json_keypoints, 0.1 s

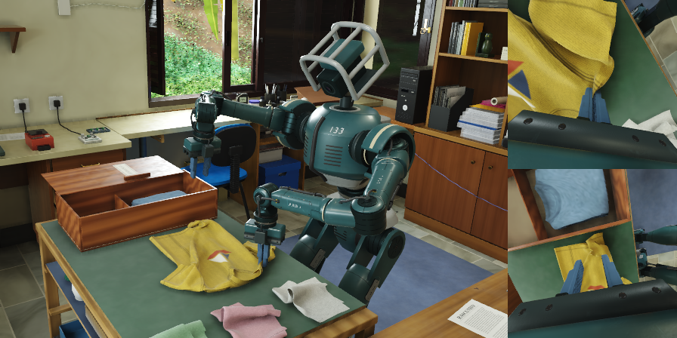R 463 -199 220, 2 -17 -99, -100 1 -2, 35. L 422 104 27, 3 2 -100, -57 82 0, 3. Base. Camera 1235 1148 764, -56 -76 -32, -81 58 3
{"right": {"points": [461.1, -178.7, 338.4, 490.4, -199.6, 220.7, 435.7, -199.0, 219.7]}, "left": {"points": [418.5, 101.3, 147.4, 415.7, 113.2, 27.4, 428.8, 94.1, 27.4]}, "base": [0.0, 0.0, 0.000]}

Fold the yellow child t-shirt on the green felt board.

{"right": {"points": [461.3, -178.6, 338.3, 490.5, -199.5, 220.6, 435.8, -199.0, 219.6]}, "left": {"points": [416.2, 101.4, 152.2, 415.5, 114.8, 32.5, 427.3, 96.5, 32.4]}}
